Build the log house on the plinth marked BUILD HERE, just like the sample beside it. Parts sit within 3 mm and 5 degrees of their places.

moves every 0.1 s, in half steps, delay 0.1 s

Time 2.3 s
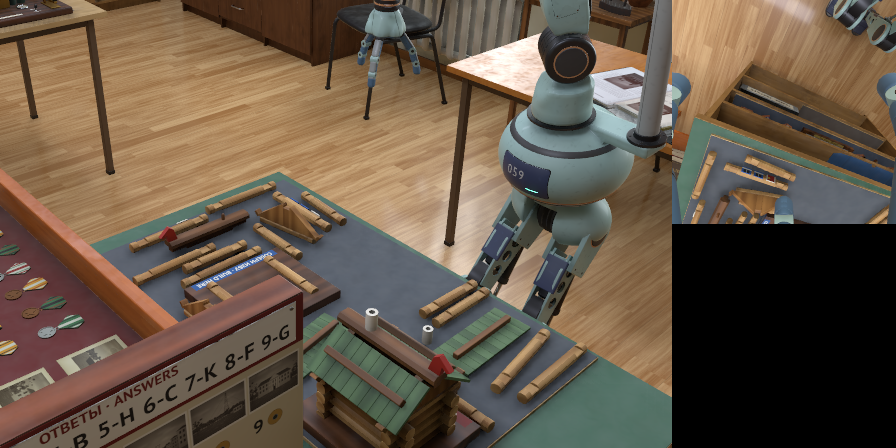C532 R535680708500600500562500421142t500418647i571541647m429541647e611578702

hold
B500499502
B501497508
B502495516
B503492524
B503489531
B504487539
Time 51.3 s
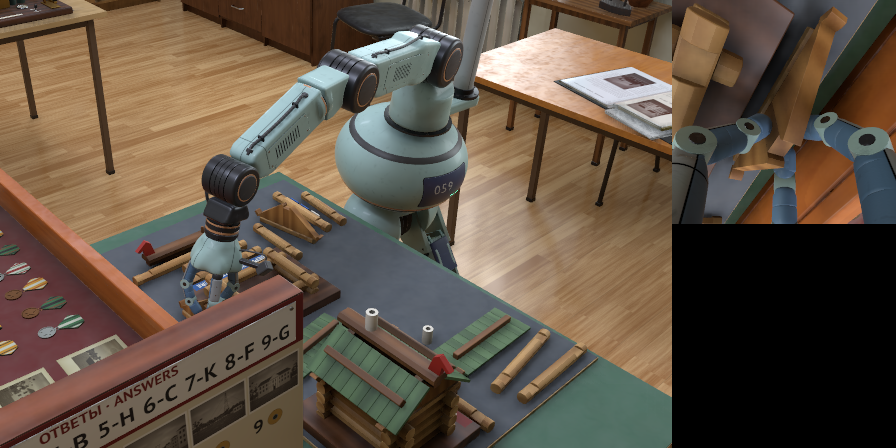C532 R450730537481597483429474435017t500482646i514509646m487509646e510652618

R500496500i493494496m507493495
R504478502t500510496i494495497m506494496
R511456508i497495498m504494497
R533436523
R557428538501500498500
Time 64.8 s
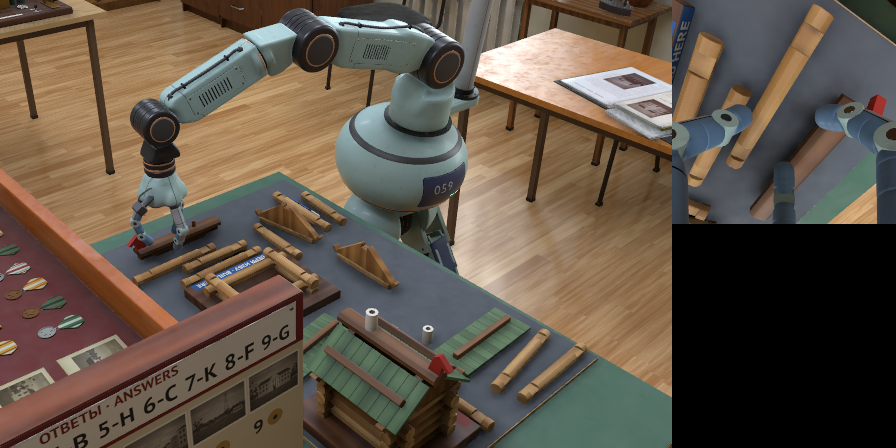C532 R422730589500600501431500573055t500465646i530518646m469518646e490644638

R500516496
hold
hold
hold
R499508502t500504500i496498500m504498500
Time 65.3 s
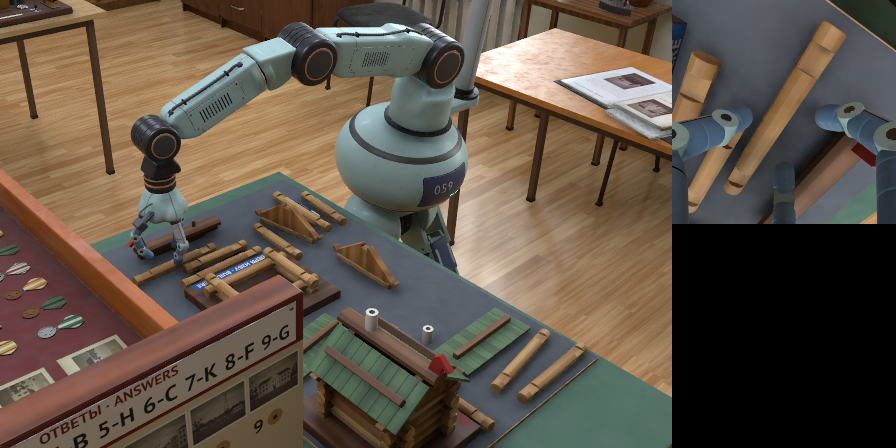C532 R423733588500600500431500573055t500465646i530518646m469518646e490646638

R499518502
R500524500t500504500m504498500
R500522500t500504500i496498500m504498500
R500518500t500500501i499499500m501499500
R500512500t500503499i495497498m505497498
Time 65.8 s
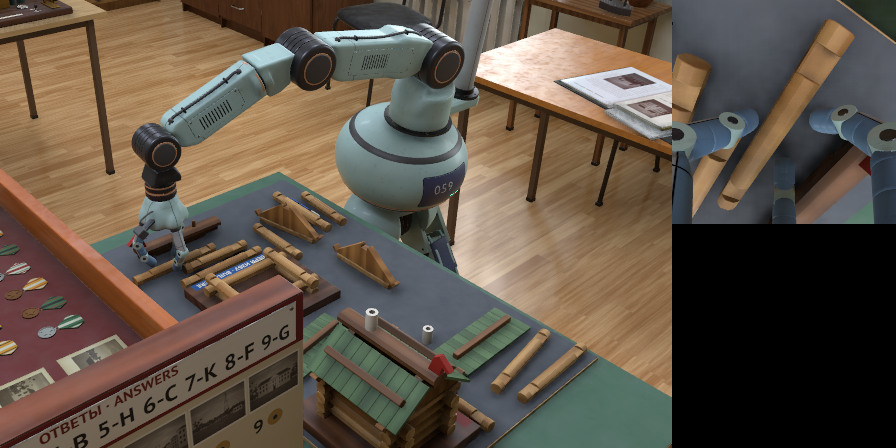C532 R422739589500600500431500573043t500470646i525515646m475515646e489649637

R500506500t500502500i499499500m501499500
R500504500t500504499i497498499m504498499
Rt500506498i493496498m507496498
Rt500501500i499499500m501499500
Rt500503499i496497499m504497499
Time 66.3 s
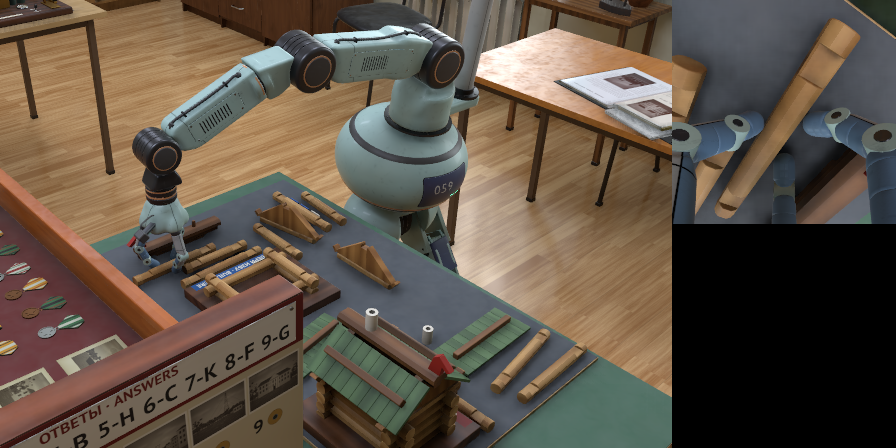C532 R422740589500600500431500573031t500475645i520511644m480511645e489649637

Rt500497502i504502502m496502502
Rt500502502i499500502m501499502
Ri499500502m501499502
Rt500505500i497498501m503498501
Rt500502499i499499499m502499499
Rt500506498i494497497m506497497
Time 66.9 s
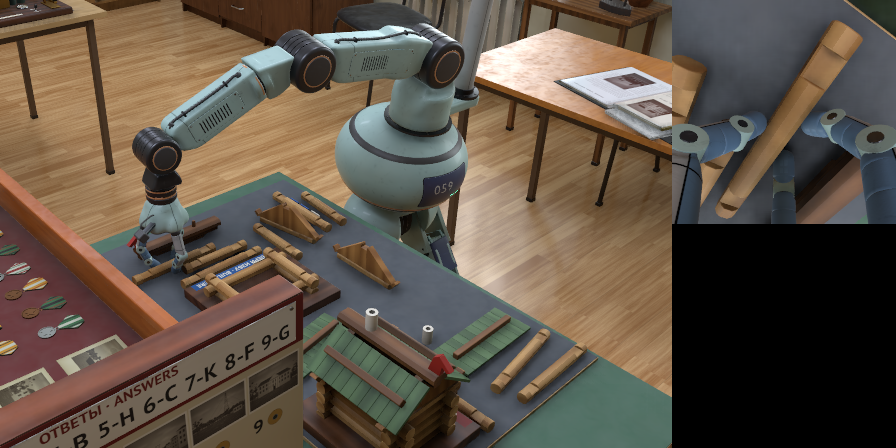C532 R422740589500600500431500573029t500477647i520511647m481511647e489649637

Rt500509496i490494495m510494495
R501496498t500511496i489493495m511493495
R506480497t500510496i493493496m508493496
R516460491t500511496i496494498m504493497
R541442475t500510496i495494498m505494497
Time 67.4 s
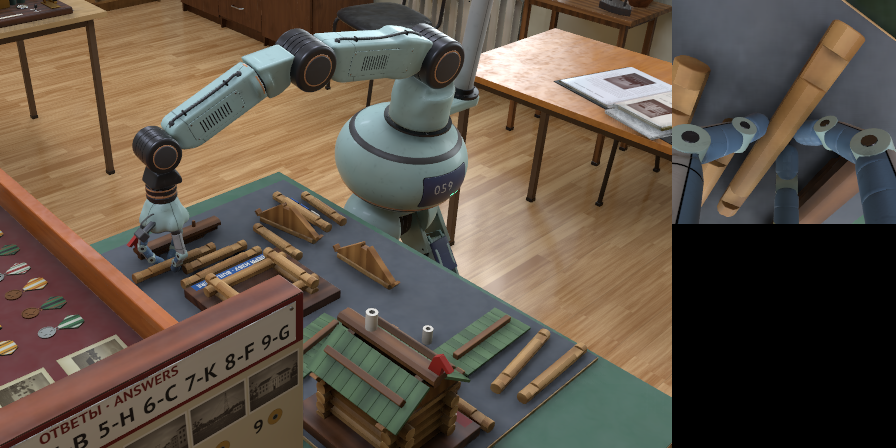C532 R423737588500600500431500573018t500478646i511510643m489510644e490645637

R563434459
R582442449499502497500
R591458445
R596472441499500497500
R597480439497500496500
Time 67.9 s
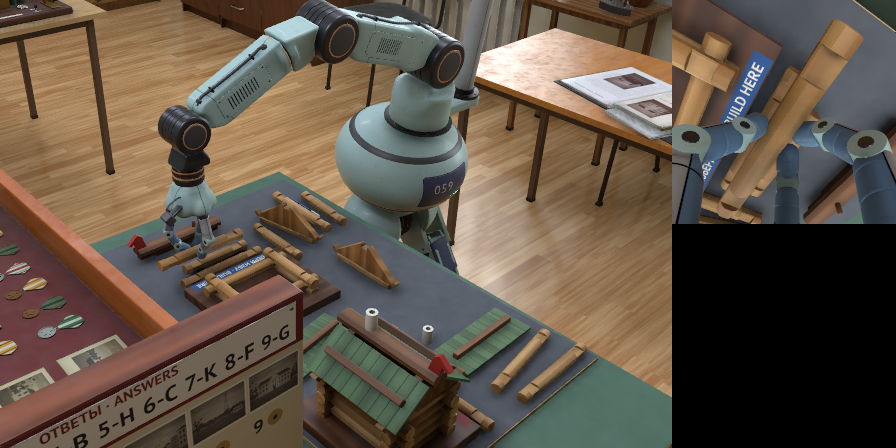C532 R444722576501600499432501573017t500478647i510510644m490510644e504629631

R599490440
R598500442
R595512443499500497500
R585520448497502496500
R559524464
